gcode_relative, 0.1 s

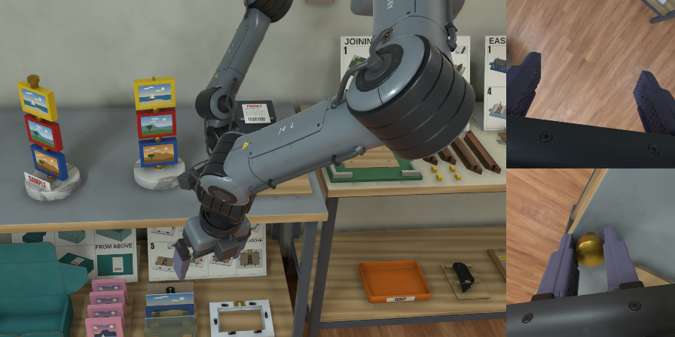R 331 -53 19, 0 0 -100, 80 -59 0, 28. L 287 374 243, 22 -27 -94, -78 -62 0, 94. Base. Camera 140 1102 953, 8 -82 -57, -99 -13 4

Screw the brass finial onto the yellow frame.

T1 G91 G1 X0.0 Y0.0 Z0.0 A0.0 B0.0 C0.0 S0.0
